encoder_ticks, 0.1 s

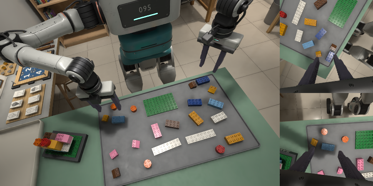R joints 107 59 -105 118 -82 85 -111, 394 -252 912, 0 0 -100, 19 98 0, 80. L joints 124 53 -113 126 109 -83 15, 352 208 965, 0 0 -100, -79 -61 0, 48. Torso joints 321. Base. Camera 718 -96 1470, -54 -1 -84, 21 97 -15
3264,2718,854,3395,1112,3020,785,80,3462,2650,767,3482,3292,1103,2222,48,321,0,0,2048

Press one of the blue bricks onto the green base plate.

3230,2731,828,3370,1067,2986,770,80,3389,2706,722,3555,3174,1155,2057,48,322,0,0,2048
